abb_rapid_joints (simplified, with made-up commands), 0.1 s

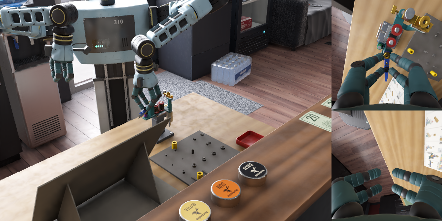R joints 117 41 -96 108 -75 104 -130, 429 -173 1120, 5 -20 -98, 96 26 0, 18, tips 19 -17 109, 19 17 109, -19 17 109, -19 -17 109. L joints 125 33 -126 120 -69 65 129, 381 110 983, -2 1 -100, 55 83 0, 9, tips 18 13 131, 19 -12 131, -19 -12 131, -19 12 131. Torso joints 713. Base. Camera 1593 21 1639, -86 11 -49, 14 99 -3
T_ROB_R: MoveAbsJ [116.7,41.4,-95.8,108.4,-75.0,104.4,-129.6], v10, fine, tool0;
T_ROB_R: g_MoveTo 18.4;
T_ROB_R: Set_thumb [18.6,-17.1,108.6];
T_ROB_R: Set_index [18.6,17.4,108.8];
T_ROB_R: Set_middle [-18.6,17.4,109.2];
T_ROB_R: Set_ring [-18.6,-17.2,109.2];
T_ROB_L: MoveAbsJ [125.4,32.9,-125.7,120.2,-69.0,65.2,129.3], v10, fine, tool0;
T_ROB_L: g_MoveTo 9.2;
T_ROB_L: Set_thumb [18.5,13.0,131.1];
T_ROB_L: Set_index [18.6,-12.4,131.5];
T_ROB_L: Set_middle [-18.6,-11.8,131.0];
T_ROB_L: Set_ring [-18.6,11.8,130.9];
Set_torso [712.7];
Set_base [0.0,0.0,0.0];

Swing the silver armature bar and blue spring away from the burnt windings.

T_ROB_R: Set_thumb [18.6,-17.2,108.5];
T_ROB_R: Set_index [18.6,17.5,108.7];
T_ROB_R: Set_middle [-18.6,17.6,109.3];
T_ROB_R: Set_ring [-18.6,-17.4,109.3];
T_ROB_L: MoveAbsJ [126.7,33.2,-127.3,120.6,-68.6,64.1,140.8], v80, fine, tool0;
T_ROB_L: g_MoveTo 0.0;
T_ROB_L: Set_thumb [18.7,9.0,129.9];
T_ROB_L: Set_index [17.6,-6.1,129.0];
T_ROB_L: Set_middle [-19.6,-4.6,128.1];
T_ROB_L: Set_ring [-19.6,4.0,128.0];
